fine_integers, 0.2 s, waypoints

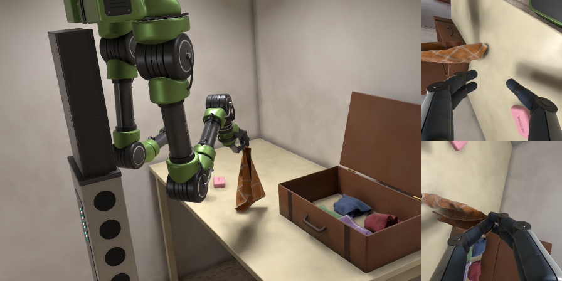R 455 85 292, 71 39 -59, 52 29 81, 0, tips 0 -6 146, 12 2 147, -12 2 147. L 370 290 117, 41 -66 -63, -29 56 -78, 50, tips 0 34 146, 12 -33 147, -12 -33 147. Base. Camera -268 -1254 815, 38 87 -31, 90 -43 -9
45498,8459,29191,12445,21134,10748,0,0,-551,14583,1152,208,14716,-1151,194,14675,36987,29011,11693,-6623,25348,-11993,5016,0,3427,14574,1151,-3298,14694,-1152,-3300,14690,0,0,0

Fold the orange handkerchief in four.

45717,9241,29204,12752,20874,10598,47,0,1272,13618,1151,-1313,13929,-1151,-1237,13950,36783,29104,11611,-7628,25033,-12204,5075,0,3468,14567,1152,-3320,14701,-1151,-3375,14657,-1,-17,-2
